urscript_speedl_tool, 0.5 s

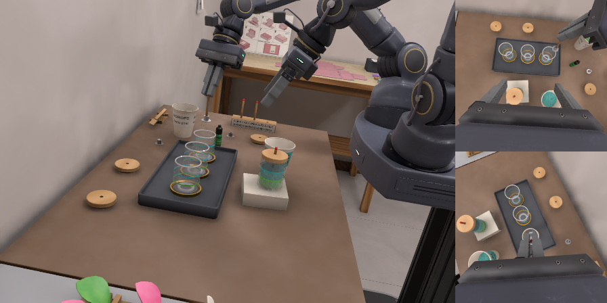R -14 266 1003, -21 88 -42, -89 0 45, 5. L 122 232 903, -47 88 7, 15 0 99, 100. Base. Camera 462, 5 39 92, 99 -12 0

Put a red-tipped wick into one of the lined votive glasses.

speedl(in_tool([0.000, -0.012, 0.033, 0.04, 0.00, -0.07]), a=5) # right
rq_move(255) # right
speedl(in_tool([0.000, 0.000, 0.000, 0.00, 0.00, 0.00]), a=5) # left
rq_move(24) # left
set_base([0.000, 0.000, 0.000])
